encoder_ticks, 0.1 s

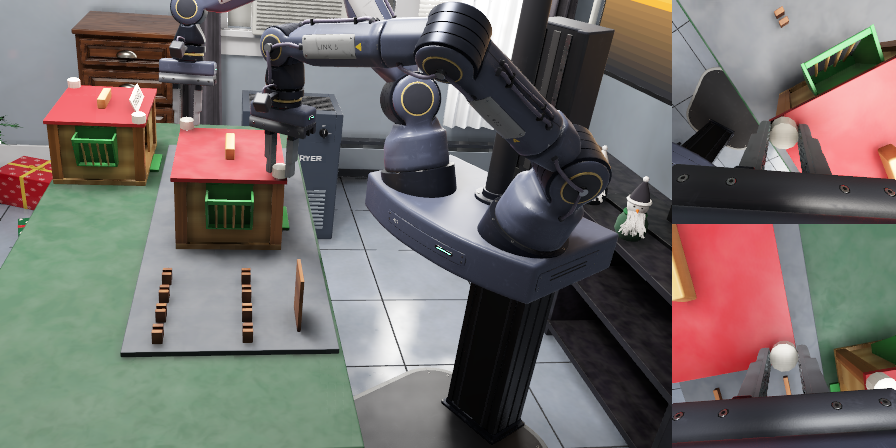R joints 28 22 -8 83 -2 64 91, 447 -466 183, 12 17 -98, 81 -58 0, 28. L joints -28 60 38 73 -45 79 -79, 408 -163 180, 1 2 -100, 45 -89 -1, 29. Torso joints 528. Base. Camera 1052 793 660, -57 -69 -45, -80 60 8
2362,2296,1962,2987,2025,2778,3081,28,1724,2732,2477,2876,1534,2949,1145,29,528,0,0,2048

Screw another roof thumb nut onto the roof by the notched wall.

2322,2271,1915,3036,2032,2712,3294,0,1747,2747,2524,2879,1497,2968,872,1,528,0,0,2048
